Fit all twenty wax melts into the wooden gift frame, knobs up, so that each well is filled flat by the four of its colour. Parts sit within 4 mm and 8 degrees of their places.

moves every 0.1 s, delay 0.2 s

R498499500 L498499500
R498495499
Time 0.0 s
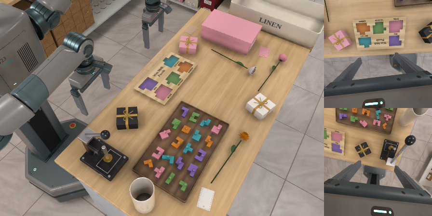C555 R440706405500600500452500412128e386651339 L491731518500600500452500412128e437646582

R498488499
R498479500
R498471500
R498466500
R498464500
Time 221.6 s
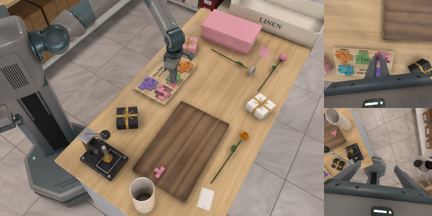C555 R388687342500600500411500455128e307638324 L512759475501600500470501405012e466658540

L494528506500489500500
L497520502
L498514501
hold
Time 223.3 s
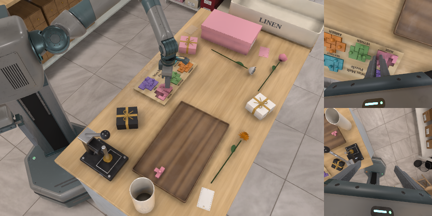C555 R388687342500600500411500455128e307638324 L508776479500600500488500401012e469660538

L499507500
L498506501
L498504501
hold
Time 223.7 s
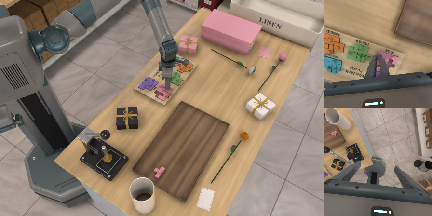C555 R388687342500600500411500455128e307638324 L508778479500600501488500401012e470661537

L499500500
hold
hold
L499500500500500500510
L499500500500500500508
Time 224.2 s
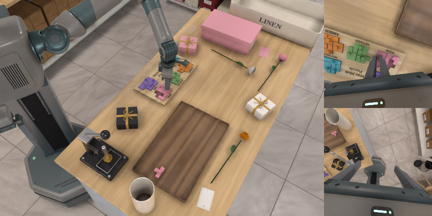C555 R388687342500600500411500455128e307638324 L508779479500600500488500401012e470662537

hold
hold
L499496501
L499489501
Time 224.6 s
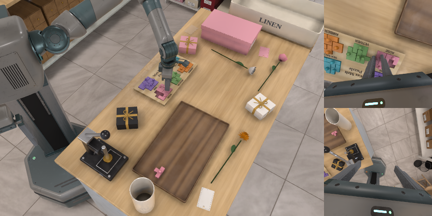C555 R388687342500600500411500455128e307638324 L508779479500600500488500401020e470662537

L498480498500502500500
L498469490500507500500
L496465477500513500504
L495469459500518500500
